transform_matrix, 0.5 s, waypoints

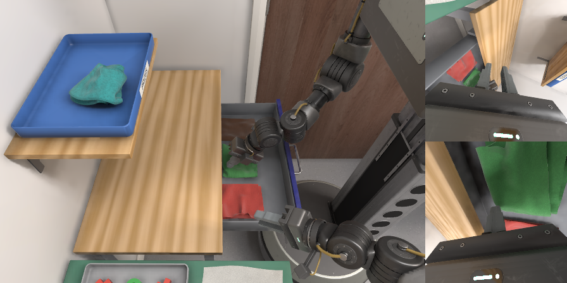R 446 -35 716, 52 0 -85, -85 0 -52, 0. L 376 235 877, 77 -44 -47, 40 -24 88, 22. Base. Camera 477 516 1557, 3 -61 -79, -100 -2 -2
right matrix: -0.006 -0.852 0.524 0.446 -1.000 0.005 -0.004 -0.035 0.001 -0.524 -0.852 0.716; gripper: 0.000
left matrix: 0.499 0.405 0.766 0.376 0.867 -0.236 -0.439 0.235 0.003 0.883 -0.469 0.877; gripper: 0.022
base: 0.000 0.000 0.000

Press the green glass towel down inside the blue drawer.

right matrix: -0.005 -0.853 0.522 0.448 -1.000 0.005 -0.002 -0.028 -0.001 -0.522 -0.853 0.688
left matrix: 0.499 0.405 0.766 0.376 0.866 -0.236 -0.440 0.235 0.003 0.883 -0.469 0.877
